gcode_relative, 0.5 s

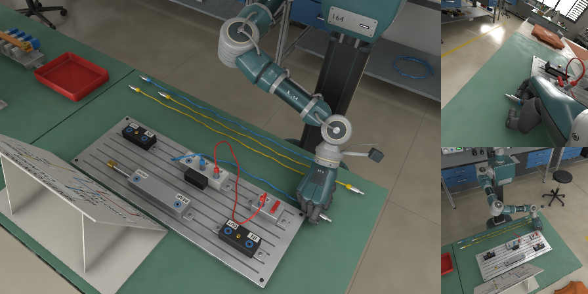R 538 185 -3, 2 24 -97, 100 -5 1, 14, tips 17 26 106, 17 68 107, 7 43 74, -10 40 66, -21 39 59. Base. Camera 1082 217 782, -56 -35 -75, -56 83 3

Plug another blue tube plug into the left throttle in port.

G91 G1 X-15.4 Y1.4 Z-1.7 A14.1 B-0.3 C2.4 S14.1
M100 (middle) -0.5 0.3 1.3
